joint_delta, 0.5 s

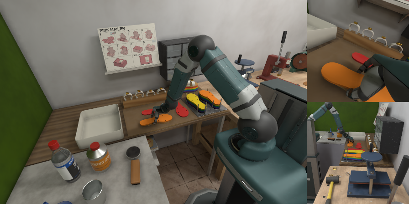R joints 67 42 118 -22 33, 303 -495 933, 36 -2 -93, -5 -100 0, 30, tips 16 15 124, 15 77 125, 6 45 63. Torso joints 731. Base. Camera 495 266 1581, -22 -81 -54, -95 29 -6

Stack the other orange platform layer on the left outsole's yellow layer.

R481424498572464484t500511498i501488498m500500500 B500500500
